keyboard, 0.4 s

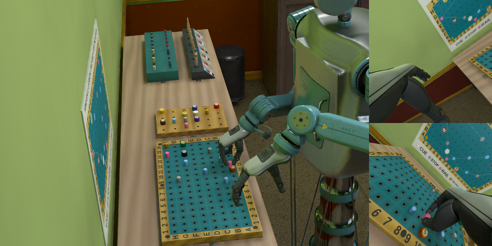R 82 1105 1600, -6 100 0, -99 -6 -8, 3, tips 15 33 124, 16 58 126, 6 44 64. L 127 861 1104, 0 100 0, 97 0 25, 96, tips 15 12 123, 21 -106 124, 4 -106 125. Base. Camera 1189, -3 51 86, 100 6 0

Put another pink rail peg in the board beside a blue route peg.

R> d14 f14 s50 x3
